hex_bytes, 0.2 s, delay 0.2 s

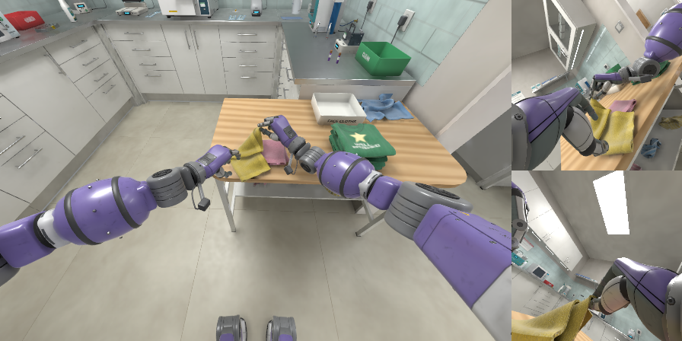R 21 393 515, -64 40 66, -28 -92 28, 0, tips 15 38 125, 16 53 126, 6 45 63, -10 43 56. L -73 427 359, 31 83 46, -47 55 -68, 27, tips 15 -18 125, 15 -76 125, 6 -44 74, -10 -40 66. Base. Head 0 52. Camera 1309, 0 78 62, 100 0 0

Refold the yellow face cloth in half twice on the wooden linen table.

7E18178278108487DBFFF80080080080080080080080080080080080084380281A8E27A077FAE9800800800800800800800800800800800800800800800800800
